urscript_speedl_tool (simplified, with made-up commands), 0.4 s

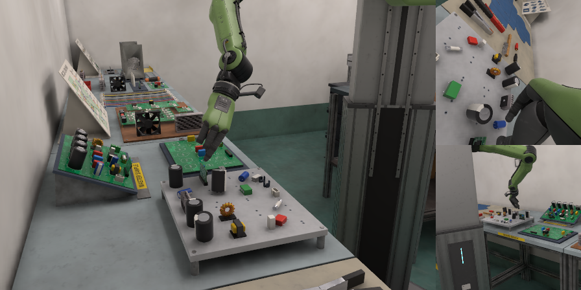R -29 321 870, -39 92 9, -7 6 -100, 14, tips 15 26 124, 15 67 125, 6 43 75, -10 40 66. Base. Camera 414, -1 33 94, 100 2 0

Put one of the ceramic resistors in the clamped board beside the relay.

speedl(in_tool([0.001, 0.004, -0.002, -0.01, 0.00, -0.02]), a=5)
rq_move(217)
set_thumb([0.000, 0.000, 0.000])
set_index([0.000, 0.000, 0.000])
set_middle([0.000, 0.000, 0.000])
set_ring([0.000, 0.000, 0.000])
set_base([0.000, 0.000, 0.469])
